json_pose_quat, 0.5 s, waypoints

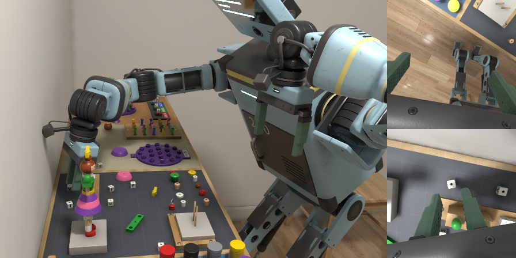R 665 -101 69, 21 2 -98, 11 -99 1, 28. L 321 244 280, 0 0 -100, 0 -100 0, 110. Base. Camera 876 809 576, -49 -80 -35, -86 50 8
{"right": {"position": [0.665, -0.101, 0.069], "rotation": [0.003, -0.993, -0.057, -0.103], "gripper": 0.028}, "left": {"position": [0.321, 0.244, 0.280], "rotation": [0.001, 1.000, 0.001, 0.000], "gripper": 0.110}, "base": [0.000, 0.000, 0.000]}

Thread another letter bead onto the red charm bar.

{"right": {"position": [0.676, -0.100, 0.017], "rotation": [0.005, -0.993, -0.061, -0.105]}}
